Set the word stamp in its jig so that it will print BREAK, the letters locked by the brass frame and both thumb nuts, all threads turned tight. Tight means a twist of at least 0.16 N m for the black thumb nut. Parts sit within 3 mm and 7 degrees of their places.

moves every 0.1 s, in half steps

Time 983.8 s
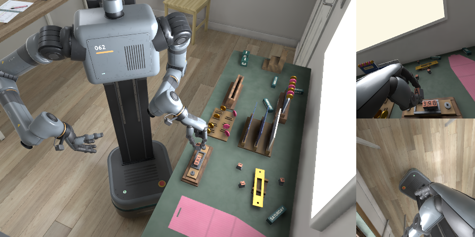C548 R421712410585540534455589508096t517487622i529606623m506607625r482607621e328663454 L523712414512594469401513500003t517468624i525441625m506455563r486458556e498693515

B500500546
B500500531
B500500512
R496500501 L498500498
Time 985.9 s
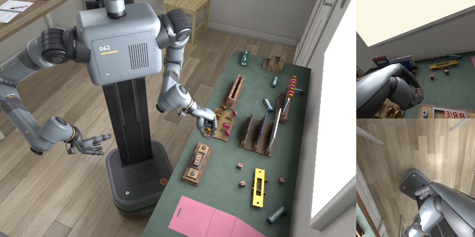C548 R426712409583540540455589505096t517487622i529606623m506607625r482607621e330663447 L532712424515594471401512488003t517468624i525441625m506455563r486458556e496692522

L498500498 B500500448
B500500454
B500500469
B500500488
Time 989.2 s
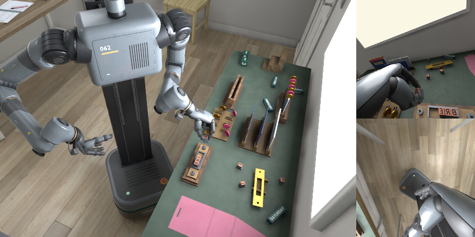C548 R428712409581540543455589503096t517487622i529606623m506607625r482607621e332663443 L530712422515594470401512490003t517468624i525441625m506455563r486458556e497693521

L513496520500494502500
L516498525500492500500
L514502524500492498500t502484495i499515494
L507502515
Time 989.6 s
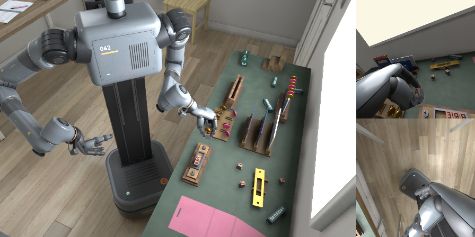C548 R428712409581540543455589503096t517487622i529606623m506607625r482607621e332663443 L533712427516594471402512485003t516468624i525441625m506455563r486458556e496692524

hold
hold
hold
B500500495
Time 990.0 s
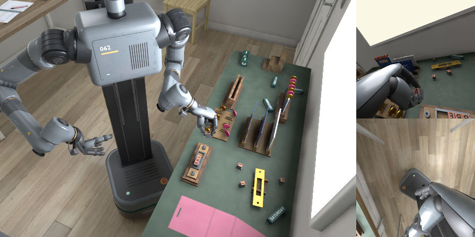C548 R428712408581540543455589503096t517487622i529606623m506607625r482607621e332663443 L534712427517594471402513485003t515468623i525441625m506455563r486458556e496692524

B500500481
B500500462
R498500500 L500500498 B500500449
R496500501 Lt505484495 B500500448
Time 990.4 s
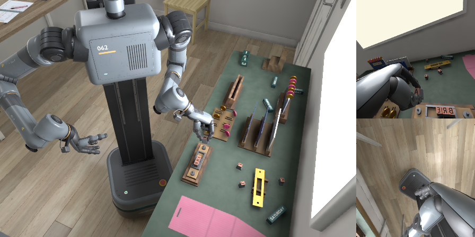C548 R421712410585540535455589508096t517487622i529606623m506607625r482607621e328663454 L528712419514594469401513494003t515468623i525441625m506455563r486458556e500692519

B500500459
B500500477
R504500499 L502500502
hold
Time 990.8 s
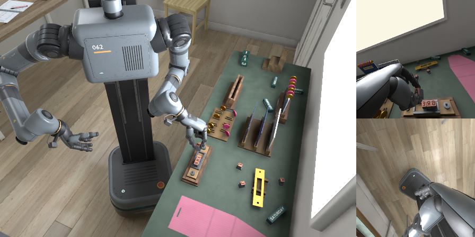C548 R414712412588540527456589511096t517487622i529606623m506607625r482607621e326663464 L522712411511594468401513503003t516468623i525441625m506455563r486458556e502692513

hold
hold
hold
hold
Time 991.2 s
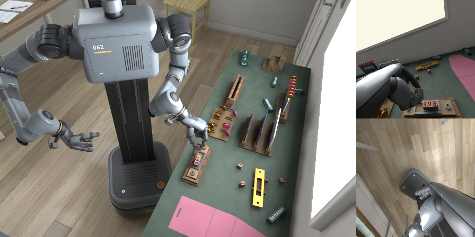C548 R415712412587540528456589511096t517487622i529606623m506607625r482607621e326663463 L522712412511594468401513502003t516468623i525441625m506455563r486458556e502692514

hold
L492498492500504500500
L484496483502506502500
L481500480500508502500
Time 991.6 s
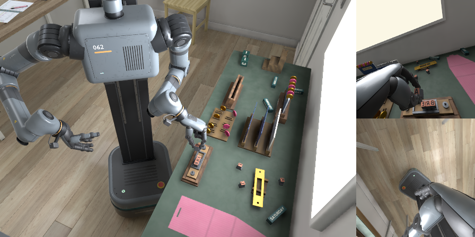C548 R415712412587540528456589511096t517487622i529606623m506607625r482607621e326663463 L520711410510594469401512504003t516468623i525441625m506455563r486458556e502693512

L481502480498508500500
L489502488
hold
hold
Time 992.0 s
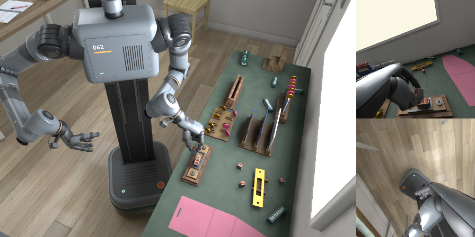C548 R415712412587540528456589511096t517487622i529606623m506607625r482607621e326663463 L518712407509594468401512508003t516468623i525441625m506455563r486458556e502693510

L500500500 B500500501
B500500511
B500500529
R502500500 L502500502 B500500547
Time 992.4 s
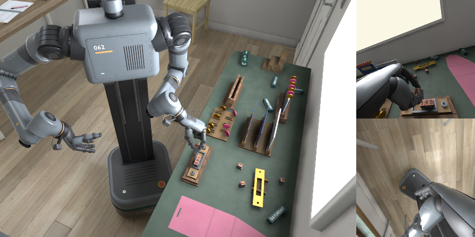C548 R419712411586540533456589509096t517487622i529606623m506607625r482607621e327663459 L522712412511594468401512502003t516468623i525441625m506455563r486458556e501693512

B500500553
B500500547
B500500532
hold
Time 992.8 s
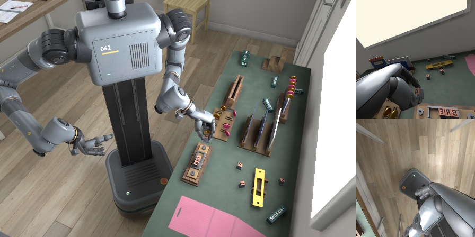C548 R429712408581540543454589503096t517487622i529606623m506607625r482607621e332663443 L531712423514594470401512490003t516468623i525441625m506455563r486458556e496693521

L498498498
hold
hold
R500500500 Lt506484495
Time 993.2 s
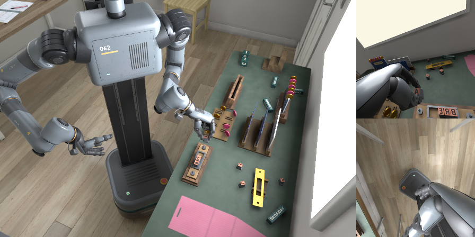C548 R428712409581540543455589503096t517487622i529606623m506607625r482607621e332663443 L530712422514594470401512491003t516468623i525441625m506455563r486458556e497693520

hold
hold
L507498511500496500500
L513496520502494500500
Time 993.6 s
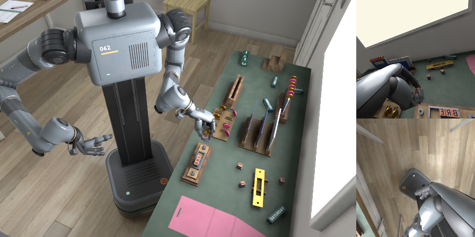C548 R428712408581540543455589503096t517487622i529606623m506607625r482607621e332663443 L531711423515594470401512489004t518468624i525441625m506455563r486458556e496693521

L516498525502492500500t503484495i499516494
L516502523500492500500
L509502514
hold
